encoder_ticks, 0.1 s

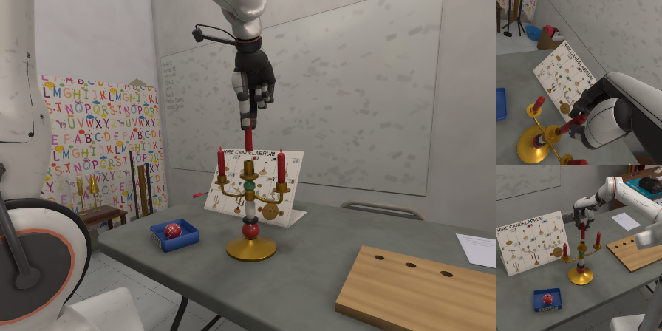R joints -23 -1 94 -1 64 -47, 544 279 383, 0 -1 -100, 69 72 -1, 11, tips 22 49 176, 34 81 178, 9 82 178, -14 60 79, -31 60 72. Torso joints 419. Base. Camera 127 -311 378, 57 81 -16, 81 -58 -3
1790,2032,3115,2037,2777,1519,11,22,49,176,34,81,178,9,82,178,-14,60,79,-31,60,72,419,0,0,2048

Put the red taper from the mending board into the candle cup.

1789,2029,3149,2056,2738,1519,0,23,61,172,33,75,176,9,75,175,-14,61,79,-31,60,72,419,0,0,2048
